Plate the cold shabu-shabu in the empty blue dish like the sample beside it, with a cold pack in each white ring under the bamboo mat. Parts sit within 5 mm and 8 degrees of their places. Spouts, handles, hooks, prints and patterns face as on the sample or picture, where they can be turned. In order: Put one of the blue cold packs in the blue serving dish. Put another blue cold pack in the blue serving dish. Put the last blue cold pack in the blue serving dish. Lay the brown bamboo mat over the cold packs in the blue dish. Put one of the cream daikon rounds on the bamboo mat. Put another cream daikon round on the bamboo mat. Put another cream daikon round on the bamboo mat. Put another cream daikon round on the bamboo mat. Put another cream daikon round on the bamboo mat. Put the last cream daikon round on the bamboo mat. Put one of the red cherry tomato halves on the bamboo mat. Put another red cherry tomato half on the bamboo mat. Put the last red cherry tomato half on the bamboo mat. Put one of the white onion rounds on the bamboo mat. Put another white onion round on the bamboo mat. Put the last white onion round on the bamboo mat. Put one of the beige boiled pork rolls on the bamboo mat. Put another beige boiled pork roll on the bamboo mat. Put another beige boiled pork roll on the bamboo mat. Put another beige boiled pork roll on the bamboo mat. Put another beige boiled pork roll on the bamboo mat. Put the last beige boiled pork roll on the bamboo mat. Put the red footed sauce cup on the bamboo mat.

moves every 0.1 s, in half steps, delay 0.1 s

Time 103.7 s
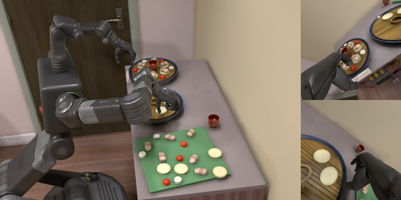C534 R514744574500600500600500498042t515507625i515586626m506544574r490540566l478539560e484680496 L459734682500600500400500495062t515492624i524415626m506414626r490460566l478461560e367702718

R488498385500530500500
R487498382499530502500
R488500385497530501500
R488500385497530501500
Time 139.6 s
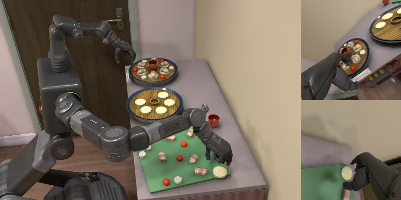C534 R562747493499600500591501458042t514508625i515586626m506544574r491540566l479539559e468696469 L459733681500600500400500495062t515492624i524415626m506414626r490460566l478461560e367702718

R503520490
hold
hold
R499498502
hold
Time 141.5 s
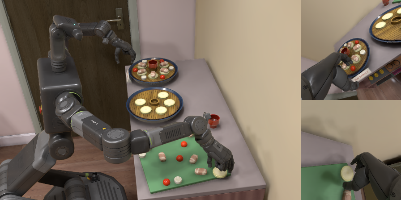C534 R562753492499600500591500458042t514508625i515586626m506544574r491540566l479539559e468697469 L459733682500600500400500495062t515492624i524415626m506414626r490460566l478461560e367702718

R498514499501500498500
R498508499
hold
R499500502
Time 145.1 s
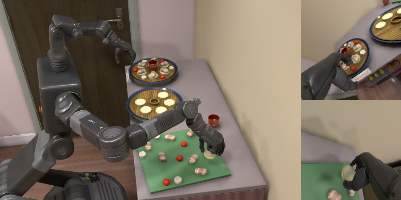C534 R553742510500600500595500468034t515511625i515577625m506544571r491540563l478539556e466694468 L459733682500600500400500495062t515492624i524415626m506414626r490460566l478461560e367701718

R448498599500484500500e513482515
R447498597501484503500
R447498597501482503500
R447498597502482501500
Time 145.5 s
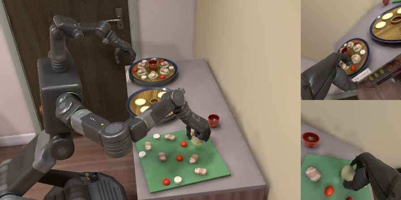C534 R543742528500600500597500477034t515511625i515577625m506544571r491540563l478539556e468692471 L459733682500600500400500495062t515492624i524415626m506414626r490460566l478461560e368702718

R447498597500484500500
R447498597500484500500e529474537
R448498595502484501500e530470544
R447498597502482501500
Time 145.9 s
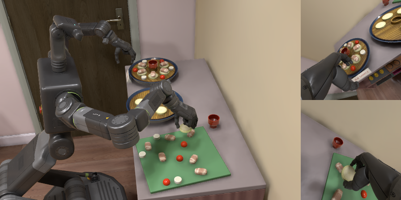C534 R531742551500600500600500491034t515511625i515577625m506544571r491540563l478539556e475686480 L459733682500600500400500495062t515492624i524415626m506414626r490460566l478461560e367702718

R448500595500482500500
R448498595500484500500
R448496595502484501500
R448498595502484501500
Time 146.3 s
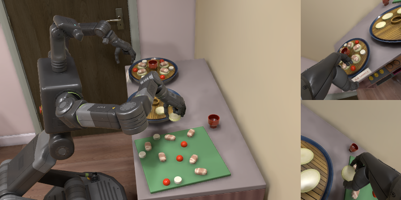C534 R520742571500600500600500503034t515511625i515577625m506544571r491540563l478539556e483682492 L459734682500600500400500495062t515492624i524415626m506414626r490460566l478461560e368702718

R448498595500484500500e530474580
R446498594500484500500
R446498594502482501500
R448498595502482501500
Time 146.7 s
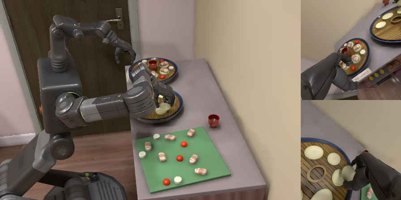C534 R509742592500600500599500515034t515511625i515577625m506544571r491540563l478539556e489678510 L459734682500600500400500495062t515492624i524415626m506414626r490460566l478461560e368702718

R449498593500484500500
R447498592500484500500e508486596
R447498592502484501500
R453508586502484501500
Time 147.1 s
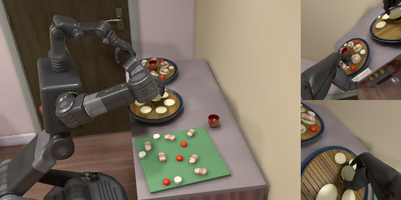C534 R498742612500600499596500527034t515511625i515577625m506544571r491540563l478539556e491675529 L459734682500600500400500495062t515492624i524415626m506414626r490460566l478461560e367702718

R457520577502486501500
R471530550503490499500
R483532525
R495526506500498500500
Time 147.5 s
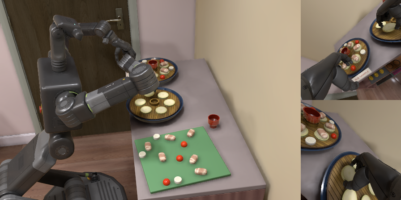C534 R492747624500600500594500534034t515511625i515577625m506544571r491540563l478539556e491678540 L459734682500600500400500495062t515492624i524415626m506414626r490460566l478461560e368702718

R498514499
hold
hold
hold
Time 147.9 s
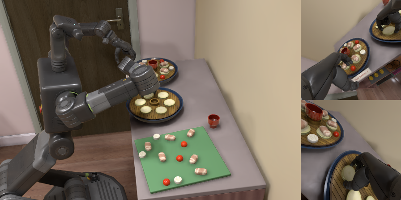C534 R491751624499600500594501534034t515511625i515577625m506544571r491540563l478539556e492680543 L459734682500600500400500495062t515492624i524415626m506414626r490460566l478461560e368702718

hold
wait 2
R499498497
R500498496
hold
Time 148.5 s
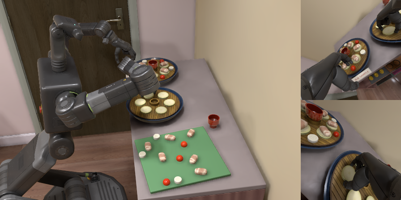C534 R492751624500600500594501534034t515511625i515577625m506544571r491540563l478539556e492680542 L459734682500600500400500495062t515492624i524415626m506414626r490460566l478461560e368702718

hold
hold
R499498497i500499500
Rt501500500i500503500m500500501r499500501l501500501
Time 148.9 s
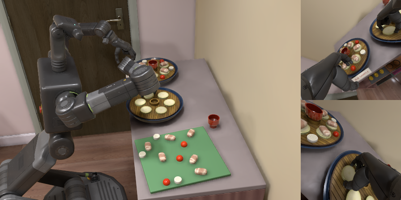C534 R492751624500600500594501534034t515511625i515577625m506544571r491540563l478539556e492680542 L459734682500600500400500495062t515492624i524415626m506414626r490460566l478461560e368702718

Rt500497500i500507500m500500503r500500502l500500502
Rt500496500i500508500m500500504r500500502
Rr500500502l500500502
Rm500500501
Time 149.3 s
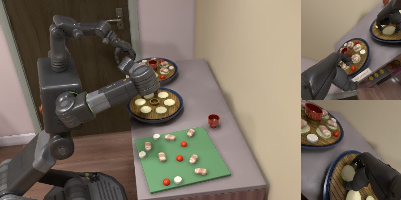C534 R492751624500600500594501534041t515508625i515586625m506544574r490540565l478539559e492680542 L459734682500600500400500495062t515492624i524415626m506414626r490460566l478461560e368702718

R499492497
R499484497r500500501
R499472497
R499462497
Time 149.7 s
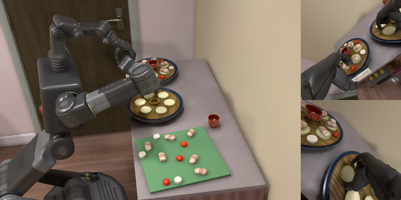C534 R492748624500600500594501534043t515507625i515586625m506543574r490540566l479539559e492678541 L459734682500600500400500495062t515492624i524415626m506414626r490460566l478461560e368702718

R499462497
R499472497
R497482496
hold
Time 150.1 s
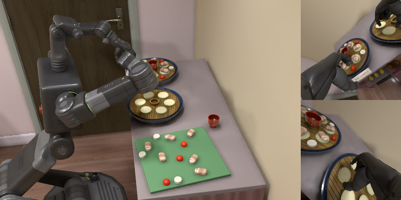C534 R492742624500600500594501534043t515507625i515586625m506543574r490540566l479539559e491676540 L459734682500600500400500495062t515492624i524415626m506414626r490460566l478461560e368702718

hold
hold
R506498483500502500500t500504500i500494500
R514498462500506500500t500510500i500488500
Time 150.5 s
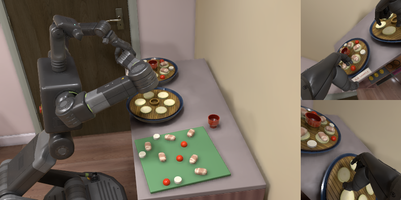C534 R492742623499600500594501534042t515507625i515585625m506543574r490540566l479539559e491676539 L459734682500600500400500495062t515492624i524415626m506414626r490460566l478461560e368702718

R527498433500510500500t500511500i500488500
R535498412500512500500t500509500i500495500e500498420
R541498400501512498500t500499500i500498500e494498405
R543500396500514500500t501503499i501493499m500500498r500500498l500500499
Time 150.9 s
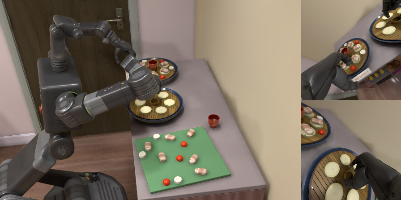C534 R499742606500600500596500526026t515518625i515575625m506543574r490540566l479539559e491675523 L459734682500600500400500495062t515492624i524415626m506414626r490460566l478461560e368702718

R544500394500514500500t500502500i500499500m500501500r499500500l501500500
R543500396500514500500t500504500i500497500m500501500r500500499
R542500394500514500500t499501500i499503500m500500501r500500501l500500501
R541500395500516500500e468520408
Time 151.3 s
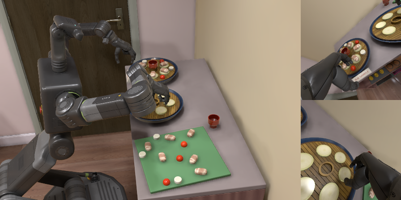C534 R509742584500600500599500516023t515520624i515572625m506544574r490540566l479539559e487680501 L459734682500600500400500495062t515492624i524415626m506414626r490460566l478461560e367702718

R544502394498516499500e461516411
R544502394498514499500
R544504394500514500500
R543504396500514500500
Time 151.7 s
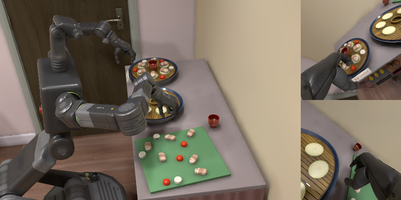C534 R518743562500600501600500505024t515520624i515574625m506544574r490540566l478539560e478685483 L459734682500600500400500495062t515492624i524415626m506414626r490460566l478461560e367702718

R544508394498514499500
R542510398498514499500
R538512410500514500500
R531514424500512500500e467518468
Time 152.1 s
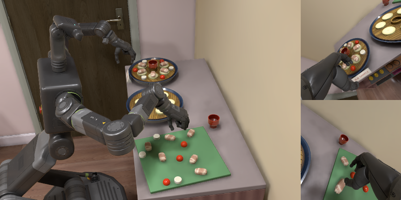C534 R527745541500600500600500495024t515520624i515574625m506544574r490540566l478539560e468693470 L459733682500600500400500495062t515492624i524415626m506414626r490460566l478461560e367702718

R521516448
R511514470498504499500
R504510488
hold
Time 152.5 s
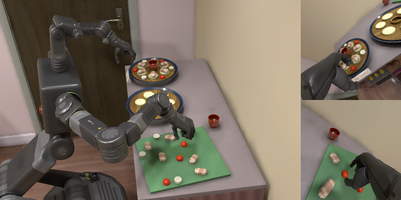C534 R530749533500600500600500492024t515520624i515574625m506544574r490540566l478539560e465695467 L459733682500600500400500495062t515492624i524415626m506414626r490460566l478461560e367702718

R500498500
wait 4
R499498502
R498498504
hold
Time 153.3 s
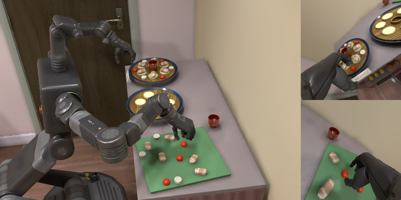C534 R530749534500600500600500492024t515520624i515574625m506544574r490540566l478539560e465694467 L459733682500600500400500495062t515492624i524415626m506414626r490460566l478461560e367702718

hold
hold
R500506500
R500514500
R499524497
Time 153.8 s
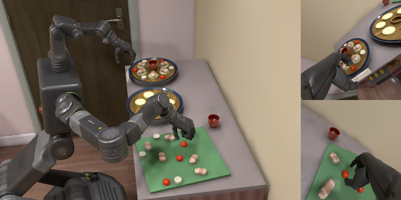C534 R530750534500600500600500492024t515520624i515574625m506544574r490540566l478539560e466695468 L459733682500600500400500495062t515492624i524415626m506414626r490460566l478461560e367702718

R499530497
R498528499
R498516499
R498506499
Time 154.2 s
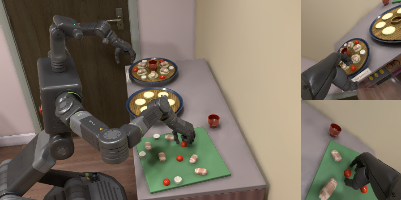C534 R530755534500600500600500492024t515520624i515574625m506544574r490540566l478539560e466696468 L459733682500600500400500495062t515492624i524415626m506414626r490460566l478461560e367702718

hold
hold
Rt500503500i500498500
Rt500505500i500496500
hold
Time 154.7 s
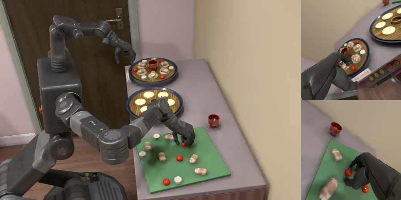C534 R530756534500600500600500492021t515522624i515573625m506544574r490540566l478539560e466697468 L459733682500600500400500495062t515492624i524415626m506414626r490460566l478461560e367702718

Rt500504500i500496500
Rt500504500i500496500
hold
Ri500496500
